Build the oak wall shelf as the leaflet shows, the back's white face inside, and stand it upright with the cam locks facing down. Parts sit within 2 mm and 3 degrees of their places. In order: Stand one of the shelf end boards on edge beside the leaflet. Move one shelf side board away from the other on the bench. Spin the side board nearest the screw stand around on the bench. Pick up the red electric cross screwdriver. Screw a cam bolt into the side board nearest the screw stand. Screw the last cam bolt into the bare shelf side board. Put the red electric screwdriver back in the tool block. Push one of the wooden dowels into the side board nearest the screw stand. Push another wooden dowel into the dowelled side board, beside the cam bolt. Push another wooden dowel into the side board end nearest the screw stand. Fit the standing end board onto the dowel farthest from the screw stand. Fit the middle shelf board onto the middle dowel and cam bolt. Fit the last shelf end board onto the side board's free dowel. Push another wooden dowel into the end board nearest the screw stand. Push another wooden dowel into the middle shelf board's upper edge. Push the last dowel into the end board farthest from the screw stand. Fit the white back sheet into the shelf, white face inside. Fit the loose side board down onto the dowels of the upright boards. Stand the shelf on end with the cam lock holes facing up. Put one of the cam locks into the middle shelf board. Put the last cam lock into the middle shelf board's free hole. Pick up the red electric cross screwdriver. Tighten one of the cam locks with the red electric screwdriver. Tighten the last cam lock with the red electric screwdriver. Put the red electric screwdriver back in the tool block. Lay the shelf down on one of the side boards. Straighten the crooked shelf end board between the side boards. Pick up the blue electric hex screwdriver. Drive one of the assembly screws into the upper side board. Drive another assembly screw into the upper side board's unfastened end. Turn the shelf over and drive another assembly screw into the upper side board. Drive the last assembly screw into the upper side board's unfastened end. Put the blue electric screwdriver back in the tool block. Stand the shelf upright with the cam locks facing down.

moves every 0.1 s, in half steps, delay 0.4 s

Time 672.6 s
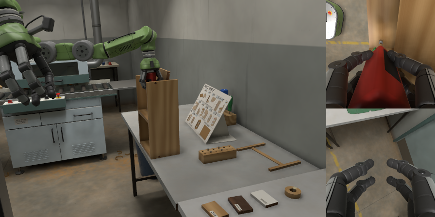C516 R438530382539587469497468405022t519481647i518519647m482519647r482482647e364520441 L482571583505600492595498533021t520517644i518480645m482484644r482516644e403521582

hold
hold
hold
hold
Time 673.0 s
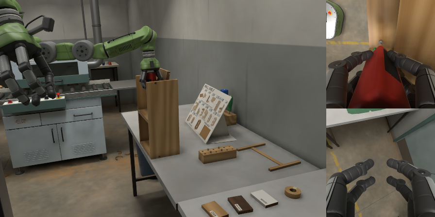C516 R438530382539587469497468405022t519481647i518519647m482519647r482482647e364520441 L482571583505600492595498533021t520517644i518480645m482484644r482516644e403521582

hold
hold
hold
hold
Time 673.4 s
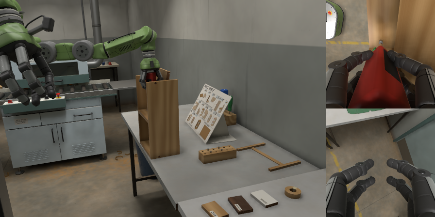C516 R438530382539587469497468405022t519481647i518519647m482519647r482482647e364520441 L482571583505600492595498533021t520517644i518480645m482484644r482516644e403521582

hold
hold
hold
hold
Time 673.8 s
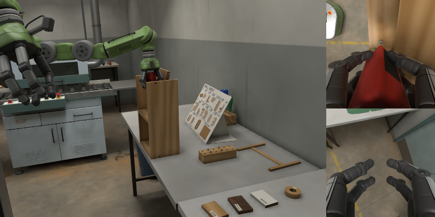C516 R438530382539587469497468405022t519481647i518519647m482519647r482482647e364520441 L482571583505600492595498533021t520517644i518480645m482484644r482516644e403521582

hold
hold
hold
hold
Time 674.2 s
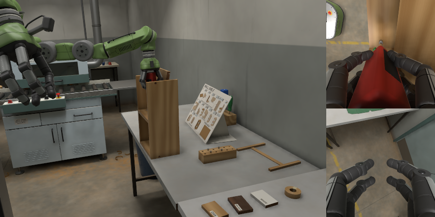C516 R438530382539587469497468405022t519481647i518519647m482519647r482482647e364520441 L482571583505600492595498533021t520517644i518480645m482484644r482516644e403521582

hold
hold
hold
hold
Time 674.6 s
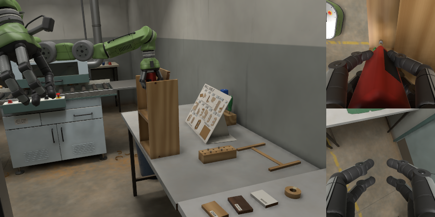C516 R438530382539587469497468405022t519481647i518519647m482519647r482482647e364520441 L482571583505600492595498533021t520517644i518480645m482484644r482516644e403521582

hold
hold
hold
L496514503
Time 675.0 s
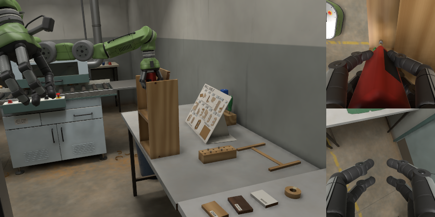C516 R438530382539587469497468405022t519481647i518519647m482519647r482482647e364520441 L482571583505600492595498533021t520517644i518480645m482484644r482516644e403521582

L496512503
L494510503
L494508503
L494506503
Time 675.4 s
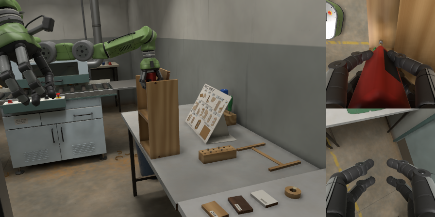C516 R438530382539587469497468405022t519481647i518519647m482519647r482482647e364520441 L482571583505600492595498533021t520517644i518480645m482484644r482516644e403521582

L494504503
L494502503
hold
hold
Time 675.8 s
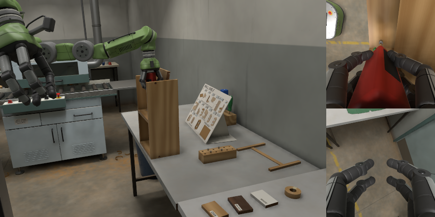C516 R438530382539587469497467405022t519481647i518519647m482519647r482482647e364520441 L482571583505600492595498533021t520517644i518480645m482484644r482515644e403521582

hold
hold
hold
hold
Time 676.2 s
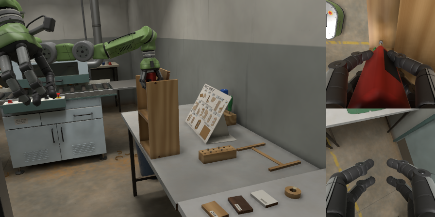C516 R438530382539587469497467405022t519481647i518519647m482519647r482482647e364520441 L482570583505600491595498533021t520517644i518480645m482484644r482515644e403522582

hold
hold
hold
hold
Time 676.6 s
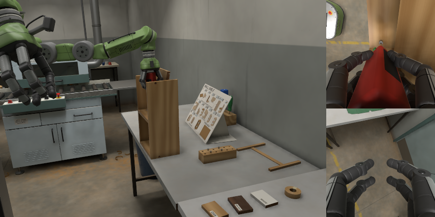C516 R438530382539587469497467405022t519481647i518519647m482519647r482482647e364520441 L482570583505600491595498533021t520517644i518480645m482484644r482515644e403522582

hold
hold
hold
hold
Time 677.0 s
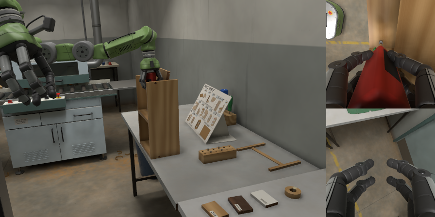C516 R438530382539587469497467405022t519481647i518519647m482519647r482482647e364520441 L482570583505600491595498533021t520517644i518480645m482484644r482515644e403522582

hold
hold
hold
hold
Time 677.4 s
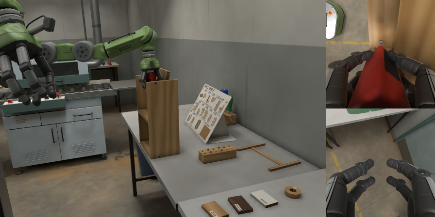C516 R438530382539587469497467405022t519481647i518519647m482519647r482482647e364520441 L482570583505600491595498533021t520517644i518480645m482484644r482515644e403522582

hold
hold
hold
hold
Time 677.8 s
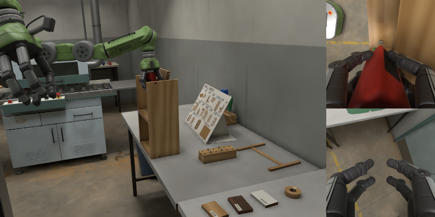C516 R438530382539587469497467405022t519481647i518519647m482519647r482482647e364520441 L482570583505600491595498533021t520517644i518480645m482484644r482515644e403522582

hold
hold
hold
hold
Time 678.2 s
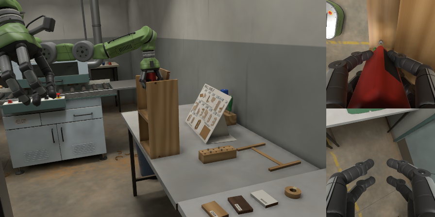C516 R438530382539587469497467405022t519481647i518519647m482519647r482482647e364520441 L482570583505600491595498533021t520517644i518480645m482484644r482515644e403522582

L495502505
hold
hold
hold
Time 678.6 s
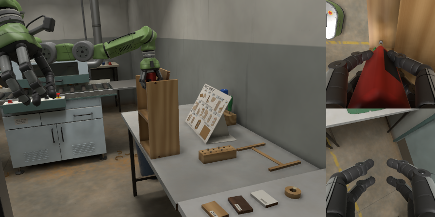C516 R438530382539587469497467405022t519481647i518519647m482519647r482482647e364520441 L482570583505600491595498533021t520517644i518480645m482484644r482515644e403522582

hold
hold
hold
hold
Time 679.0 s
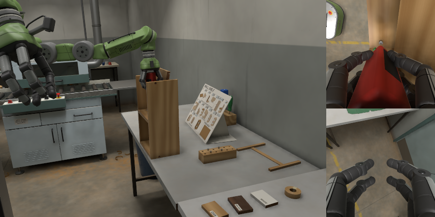C516 R438530382539587469497467405022t519481647i518519647m482519647r482482647e364520441 L482570583505599491595498533021t520518644i518480645m482484644r482515644e403522582

hold
hold
hold
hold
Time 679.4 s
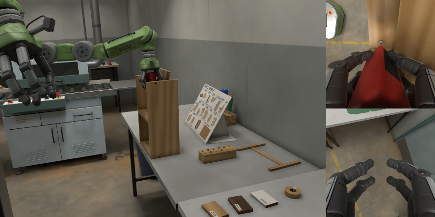C516 R438530382539587469497467405022t519481647i518519647m482519647r482482647e364520441 L482570584505599491595498533021t520518644i518480645m482484644r482515644e403522582

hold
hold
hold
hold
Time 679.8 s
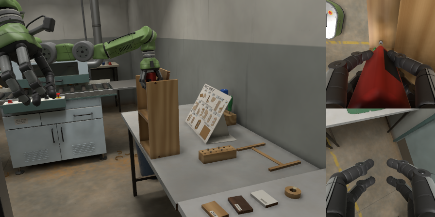C516 R438530382539587469497467405022t519481647i518519647m482519647r482482647e364520441 L482570584505599491595498533021t520518644i518480645m482484644r482515644e403522582

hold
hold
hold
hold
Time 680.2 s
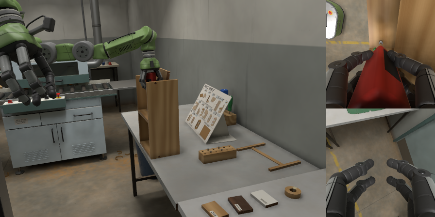C516 R438530382539587469497467405022t519481647i518519647m482519647r482482647e364520441 L482570584505599491595498533021t520518644i518480645m482484644r482515644e403522582

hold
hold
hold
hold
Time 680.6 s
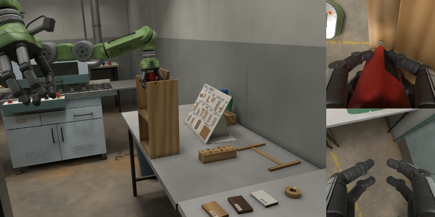C516 R438530382539587469497467405022t519481647i518519647m482519647r482482647e364520441 L482570584505599491595498533021t520518644i518480645m482484644r482515644e403522582

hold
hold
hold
L495502505
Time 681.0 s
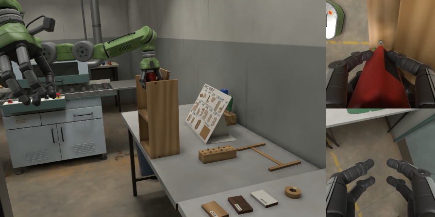C516 R438530382539587469497467405022t519481647i518519647m482519647r482482647e364520441 L482570584505599491595498533021t520518644i518480645m482484644r482515644e403522582

hold
L495502505
L495502505
L495502505
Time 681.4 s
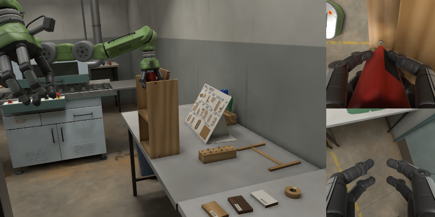C516 R438530382539587469497467405022t519481647i518519647m482519647r482482647e364520441 L482570584505599491595498533021t520518644i518480645m482484644r482515644e403522582

L495502505
hold
hold
hold
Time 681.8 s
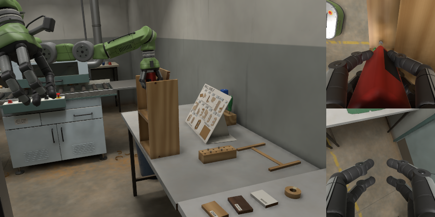C516 R438530382539587469497467405022t519481647i518519647m482519647r482482647e364520441 L482570584505599491595498533022t520518644i518480645m482484644r482515644e402522583

hold
hold
hold
hold
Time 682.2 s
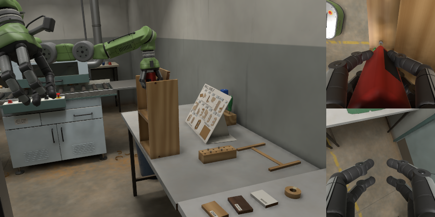C516 R438530382539587469497467405022t519481647i518519647m482519647r482482647e364520441 L482570584505599491595498533022t520518644i518480645m482484644r482516644e402522583

hold
hold
hold
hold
